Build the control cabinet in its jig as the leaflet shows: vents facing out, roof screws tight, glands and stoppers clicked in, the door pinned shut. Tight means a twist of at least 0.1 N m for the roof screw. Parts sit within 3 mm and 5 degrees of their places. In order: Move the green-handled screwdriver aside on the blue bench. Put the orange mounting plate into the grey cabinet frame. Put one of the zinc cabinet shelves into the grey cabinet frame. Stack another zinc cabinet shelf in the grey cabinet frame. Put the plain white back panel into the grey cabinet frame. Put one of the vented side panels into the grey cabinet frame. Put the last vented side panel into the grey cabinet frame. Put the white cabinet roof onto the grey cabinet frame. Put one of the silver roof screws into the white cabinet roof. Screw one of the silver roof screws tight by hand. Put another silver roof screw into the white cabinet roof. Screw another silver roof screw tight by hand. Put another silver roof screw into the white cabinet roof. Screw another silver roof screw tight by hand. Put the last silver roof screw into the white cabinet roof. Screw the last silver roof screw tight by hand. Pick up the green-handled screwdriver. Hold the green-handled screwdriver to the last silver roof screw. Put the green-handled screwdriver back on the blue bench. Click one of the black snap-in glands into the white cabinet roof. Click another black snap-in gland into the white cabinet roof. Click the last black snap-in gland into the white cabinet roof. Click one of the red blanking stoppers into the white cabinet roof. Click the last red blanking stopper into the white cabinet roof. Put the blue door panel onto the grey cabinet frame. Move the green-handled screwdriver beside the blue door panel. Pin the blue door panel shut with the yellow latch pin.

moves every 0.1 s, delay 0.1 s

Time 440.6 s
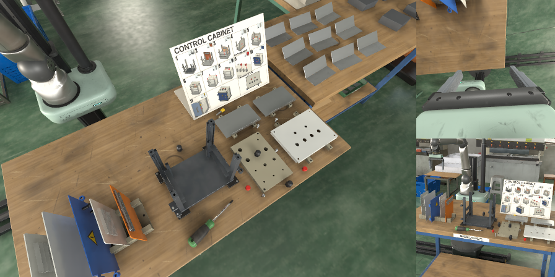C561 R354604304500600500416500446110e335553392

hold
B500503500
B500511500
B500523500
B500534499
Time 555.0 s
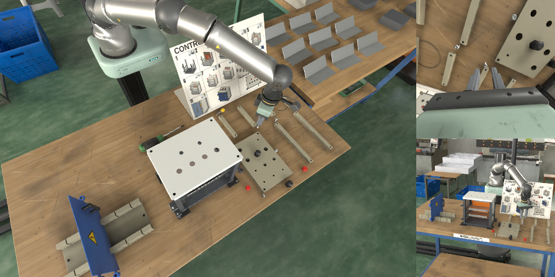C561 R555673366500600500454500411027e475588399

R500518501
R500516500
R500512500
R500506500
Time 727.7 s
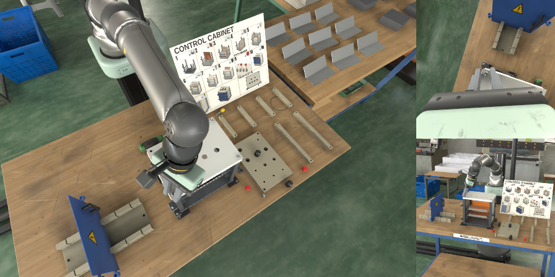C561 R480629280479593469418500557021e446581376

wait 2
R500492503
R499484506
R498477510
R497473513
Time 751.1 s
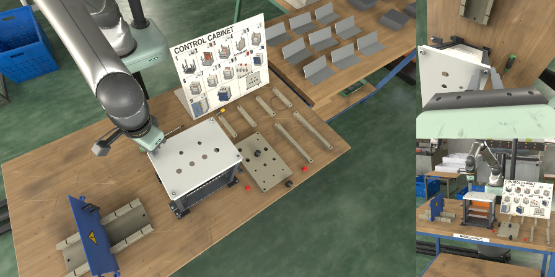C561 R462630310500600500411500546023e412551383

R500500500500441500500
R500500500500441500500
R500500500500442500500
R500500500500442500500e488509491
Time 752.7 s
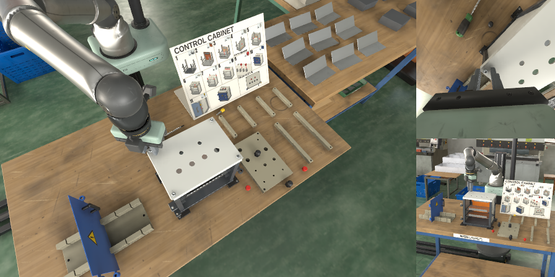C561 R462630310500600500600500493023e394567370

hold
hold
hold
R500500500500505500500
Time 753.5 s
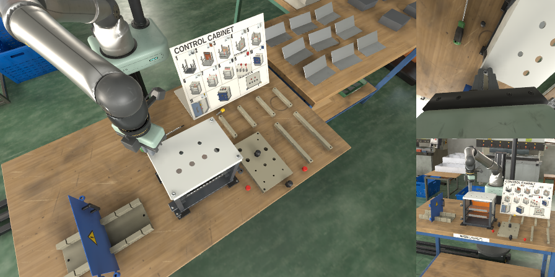C561 R462630310500600500579500439010e396564371

R501501500500559500500e509490507
R501501500500559500500
R501501499500558500500
R501501499500558500500e509491506
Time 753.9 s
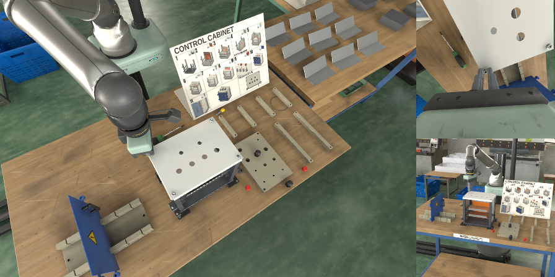C561 R462630311500600500513500401010e399560374

R501501499500559500500
R501501499500559500500
R501501499500558500500e511492507
R501501498500558500500
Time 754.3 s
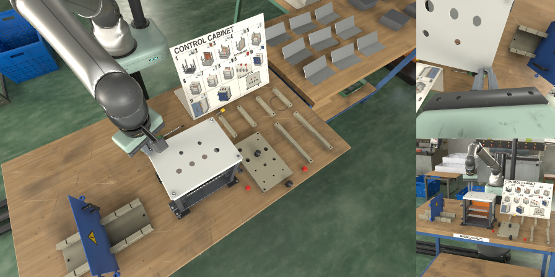C561 R462630311500600500430500428010e403556377

R501501498499559500500
R501501498499559501500e511494507
R500501498500558500500
R500501498500558500500
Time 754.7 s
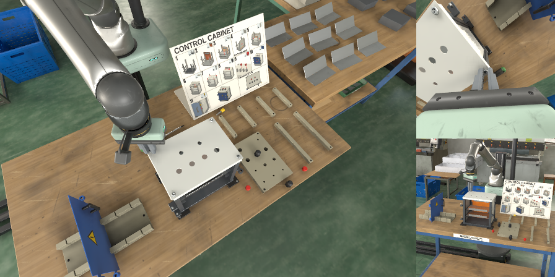C561 R462630311500600501402500521010e409552381

R500501498499559501500
R500501499499559501500e511495507
R500501499499559500500
R499501499499559500500
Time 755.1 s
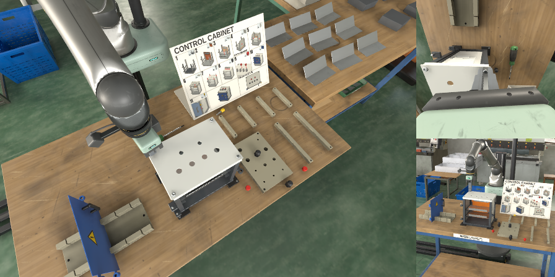C561 R462630311500600500456500590010e415550384

R499501499500558500500
R499501499500558501500e511498505
R499501499500559501500
R499501499500555501500
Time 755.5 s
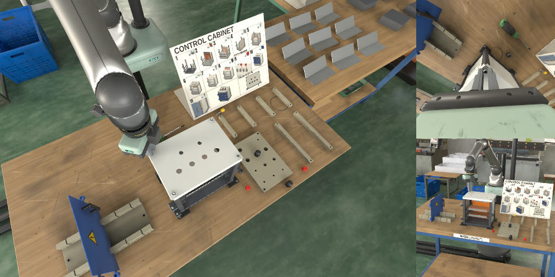C561 R462630310500600500532500595010e419549386

R499501500499534501500
hold
R499501500500501500500
hold
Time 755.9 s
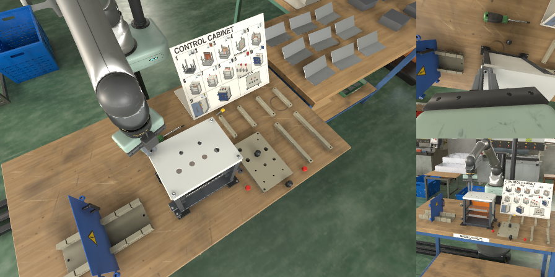C561 R462630310500600500568500574010e422548388

R499501500500500500515
R499501500500500500507
hold
hold
R501500500500495500506
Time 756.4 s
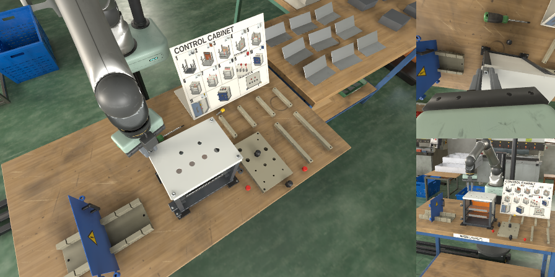C561 R462630310500600500568500573017e422548388

R501500500500474500500
R500500500500453500500e489503494
R500500500500444500500
R500500500500442500500
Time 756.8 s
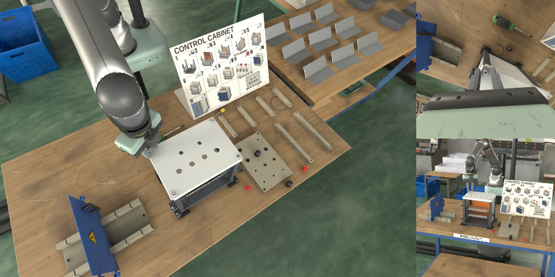C561 R462630310500600500536500593023e420548387

R500500500500441500500
R499500500500441501500e486504492
R500500500500441500500
R500500500501442500500
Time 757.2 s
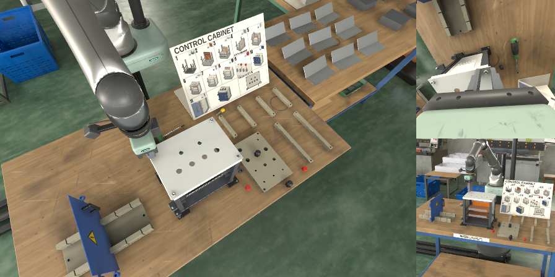C561 R462630310500600500440500580023e413550383

R500500500500442500500
R501500500500442500500e488506492
R500500500500441500500
R500500500500441500500
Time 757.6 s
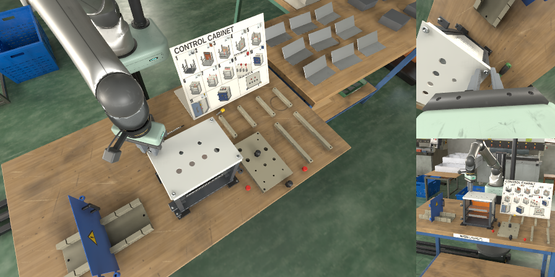C561 R462630310500600500400500503023e408553380

R500501500500442500500
R500500500500442501500e488510491
R500500500500442501500
R500500500501441500500
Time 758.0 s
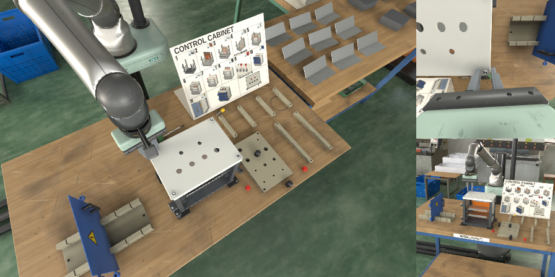C561 R462630310500600500427500431023e404555378

R500500500501442500500
R500500500500442500500e489511492
R500501500500441500500
R500501500500441500500
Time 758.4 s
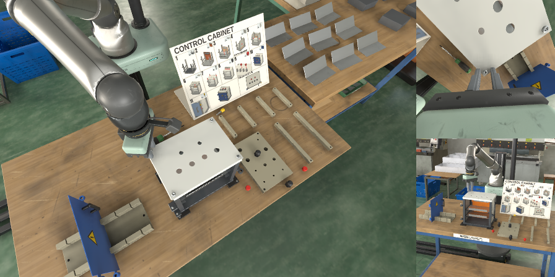C561 R462630310500600500509500400023e399560374

R500500500500442500500
R500500500500442500500e491512492
R500500500500441500500
R500500500500445500500
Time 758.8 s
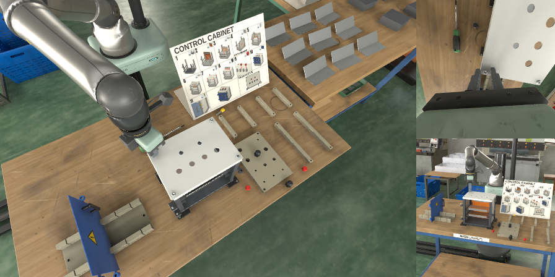C561 R462630310500600500583500445023e396565371

R500500501500467500500
R500501500500489500478
hold
hold
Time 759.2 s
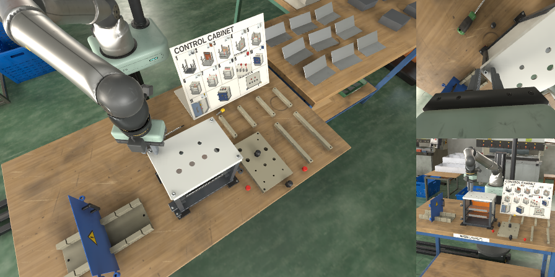C561 R462630310500600500600500494014e394567370

hold
R500500500500504500500
R500500500500525500500e502498501
R500500500500547500500
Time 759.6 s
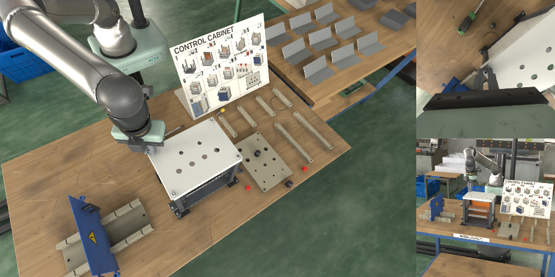C561 R462630310500600500600500492010e394567370

R500500500500557500500
R500500500500558500500e508489507
R500500500500558500500
R501500500500559500500
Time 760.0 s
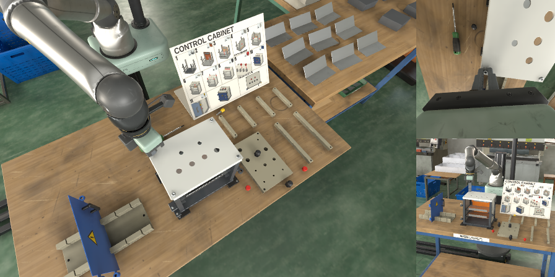C561 R462630310500600500555500416010e398562373

R501500500500559500500e509490507
R501500499500558500500
R501500499500558500500
R501500499500559500500e510491507
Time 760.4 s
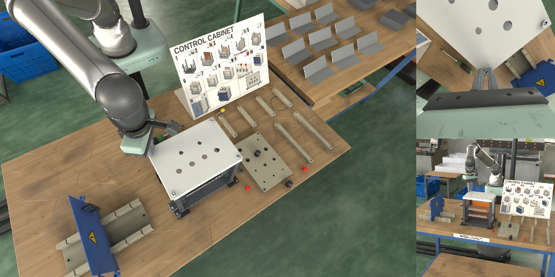C561 R462630311500600500479500402010e401558375

R501500499499558501500
R501500499499558501500
R500500499499559500500e510493507
R500500499499559500500
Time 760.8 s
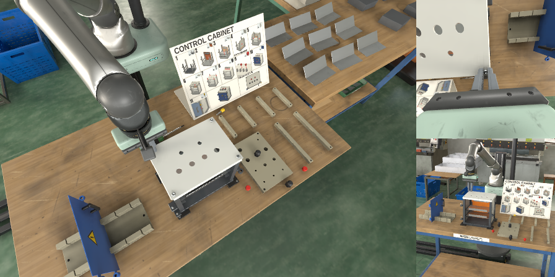C561 R462630311499600500411500455010e406554379

R500500499500558500500
R500500499500558500500
R500500499499559500500e510495506
R500500499499559500500
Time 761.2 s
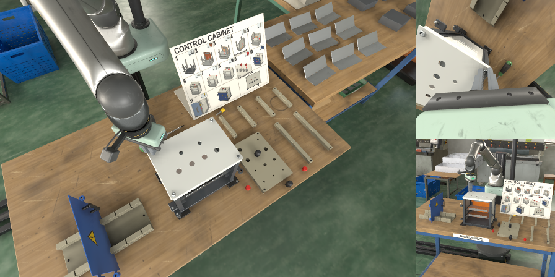C561 R462630311500600501409500542010e411551382

R500500499500558500500
R500500499500558500500
R500500499499559501500
R499500499499559501500e511496506
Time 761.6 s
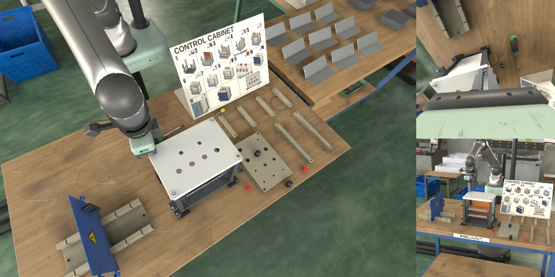C561 R462630311500600501477500597010e416550385

R499500499500558500500
R499500499500554500500
R500500500500534501500
hold
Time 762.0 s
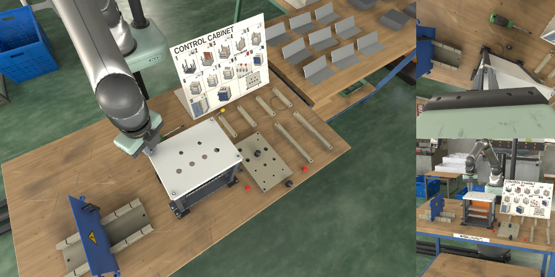C561 R462630310500600500560499580010e421548387

hold
R499500500499500500500
hold
hold
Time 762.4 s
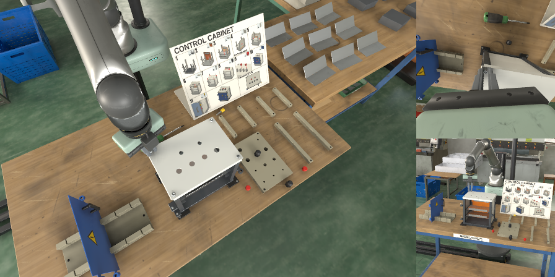C561 R462631310500600500567500574010e422548388

R500500500500500500514
R500500500500500500507
hold
R500500500
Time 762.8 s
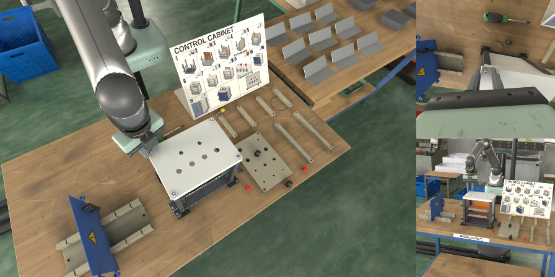C561 R462630310500600500568500574017e422548388

R500500500500496501506
R500500500500475501500
R501500500500453500500e488503493
R500500500500443500500
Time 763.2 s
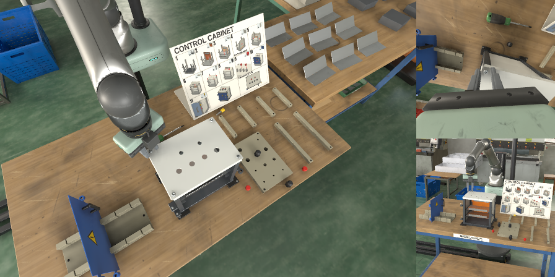C561 R462630310499600500555501584023e422548388

R499500500501442500500
R500500500501441500500
R500500500500441500500
R500500500500441500500e486504492
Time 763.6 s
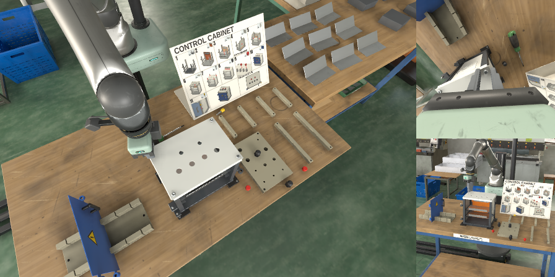C561 R462630310500600500470500595023e416550385

R500500500501442500500
R499501499501442500500
R500501500500441500500
R501500501500442500500e487507492
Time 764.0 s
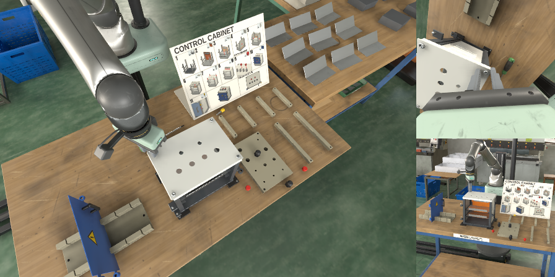C561 R462631310500600500407500536023e410552382

R500500500500442500500
R500500499500442500500
R500500500501441500500
R500500501501441500500e488510491
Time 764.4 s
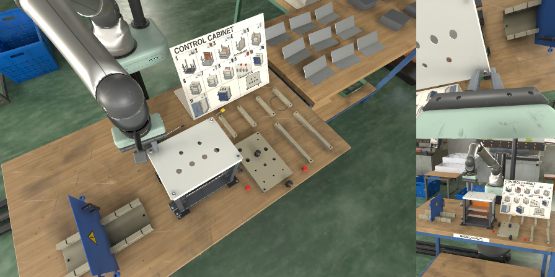C561 R462630310500600500414500449023e405554378

R500500500500442500500
R500500500500442500500
R501500500500441500500e490511492
R500501500500442500500
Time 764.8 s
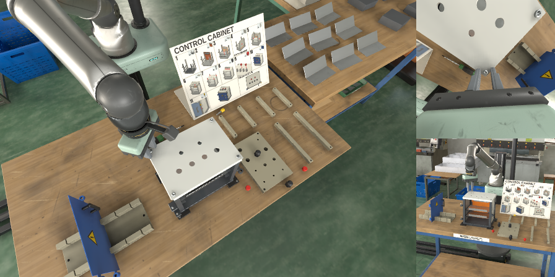C561 R462630310500600500497500400023e399560374

R499500500500442500500
R500500500500441500500e491512492
R500500500500441500500
R500501500500442500500
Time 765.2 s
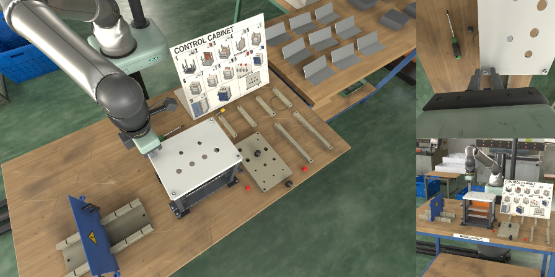C561 R462630310500600500577500436023e395565371

R500500500500446500500e494512493
R500500500500466500500
R500501500500488500478
hold
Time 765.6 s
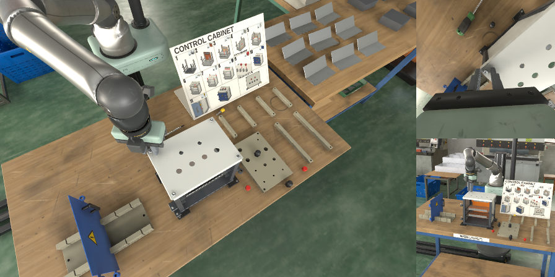C561 R462631310500600500600500493023e394568369

R500500500
hold
R500500500500505500500
R500500500500525500500
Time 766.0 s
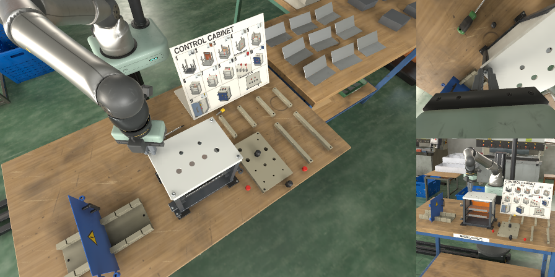C561 R462631310500600500600500494010e394568369

R500500500500547500500
R500500500500557500500e506490506
R501500500500558500500
R501500500500558500500
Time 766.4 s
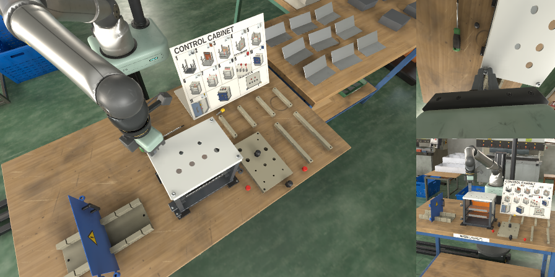C561 R462631310500600500564500423010e397563372

R501500500500559500500e508489507
R501500500500559500500
R501500499500558500500
R501500499500558500500e511491507
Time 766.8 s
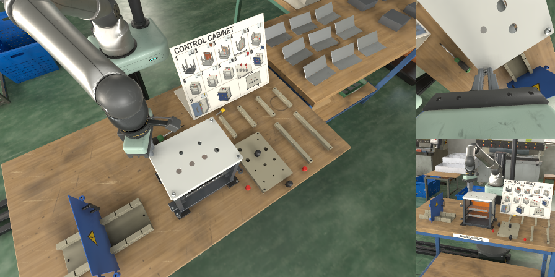C561 R462631311500600500490500400010e399559374

R501500499499559500500
R501500499499559500500
R501500499500559500500e511494506
R501500499500558500500
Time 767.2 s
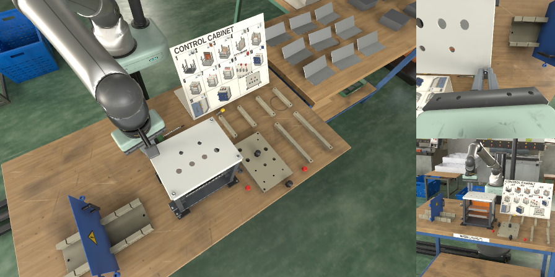C561 R462631311500600500416500446010e404555378

R501500498499558500500
R500500498499559501500e511494507
R500500498500559500500
R500500499500559500500
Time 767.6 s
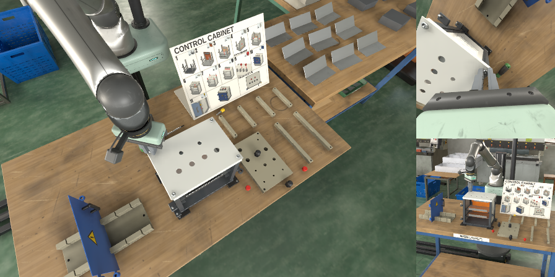C561 R462631311500600500405500532010e409552381

R500500499499558501500
R500500499499558501500
R499501499500559500500e510497505
R499501499500559500500
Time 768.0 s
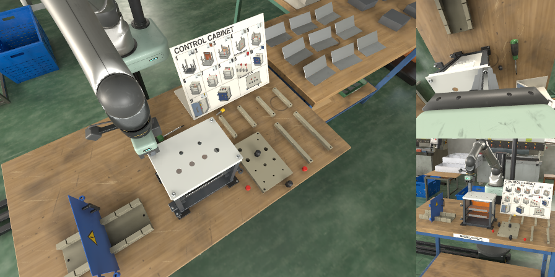C561 R462631311500600500466500594010e415550384

R499501499500559501500
R499501500500559501500
R499501500500555500500e509498505
R499501500500533500500
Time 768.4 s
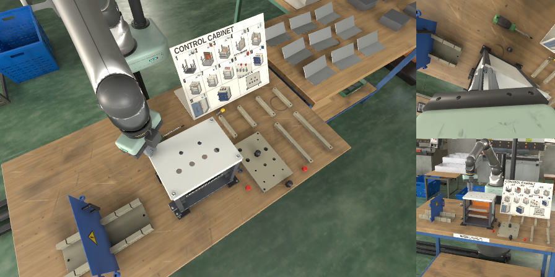C561 R462631310500600500552500586010e420548387

R499501500500511500500
hold
hold
R499501500500500501514
